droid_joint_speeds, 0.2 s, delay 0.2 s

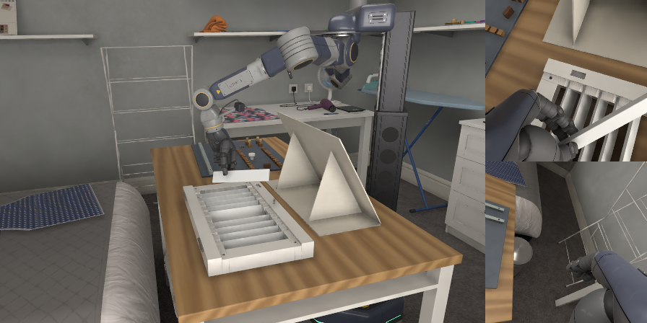R joints 84 64 -49 116 68 -100 12, 399 -380 327, 0 0 -100, 100 0 0, 96, tips 15 -12 123, 21 106 124, 4 106 125, -13 107 122, -28 104 102. L joints 67 91 -119 65 108 -78 -100, 386 516 115, -15 53 -84, 17 85 50, 1, tips 15 -38 124, 24 -54 126, 6 -55 125, -10 -43 56, -22 -42 51. Torso joints 639. Base. Camera 32 1495 490, 28 -91 -31, -96 -29 -2

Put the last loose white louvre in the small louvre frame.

[-0.03, 0.06, 0.05, -0.02, 0.05, -0.03, 0.03, 0.00, 0.000, 0.000, 0.000, 0.000, 0.000, 0.000, 0.000, 0.000, 0.000, 0.000, 0.000, 0.000, 0.000, 0.000, 0.000, 0.11, -0.08, -0.04, -0.50, 0.12, 0.22, 0.33, 1.00, 0.000, 0.000, 0.000, 0.000, 0.000, 0.000, 0.000, 0.000, 0.000, 0.000, 0.000, 0.000, 0.000, 0.000, 0.000, -0.020, 0.000, 0.000, 0.00]
